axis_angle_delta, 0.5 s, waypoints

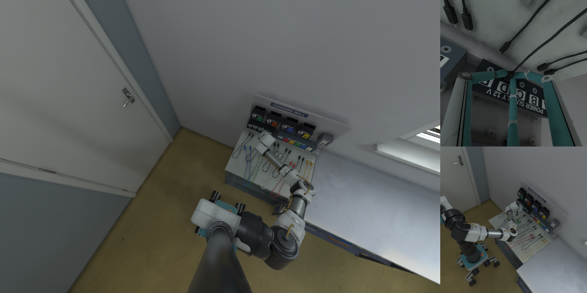R 760 -47 830, 61 11 -79, -7 99 9, 10, tips 0 -22 197, 6 1 199, -6 2 200. Base. Camera 39 22 1933, 38 18 -91, 41 -91 0

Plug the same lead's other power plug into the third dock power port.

position: -2.0 -1.0 1.7; rotation: -0.28 0.17 -0.94 3.9; gripper: 0.9; thumb: 0.0 0.0 0.0; index: -0.1 -0.1 0.0; middle: 0.0 -0.3 0.0
base: 0.0 0.0 0.0
